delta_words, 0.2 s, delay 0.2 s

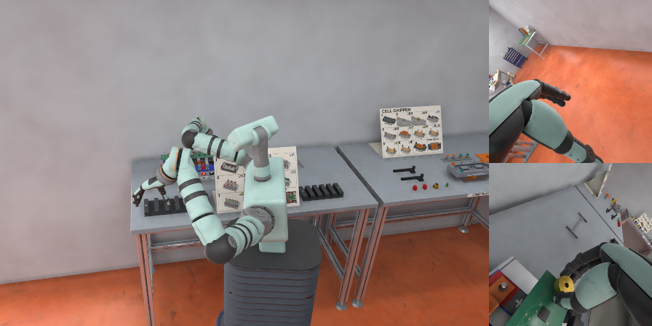R -108 1152 1995, 0 100 0, 98 0 18, 19, tips 13 23 104, 20 54 105, 6 55 104. L -265 831 1093, 0 100 0, 100 0 -4, 81, tips 13 10 103, 18 -89 104, 3 -90 105. Base. Camera 1287, 2 52 85, 100 -4 0

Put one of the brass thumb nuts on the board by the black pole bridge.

R down 1 tipaway 0 open 7t500497500i500504500m500503500 L right 0 B500500500
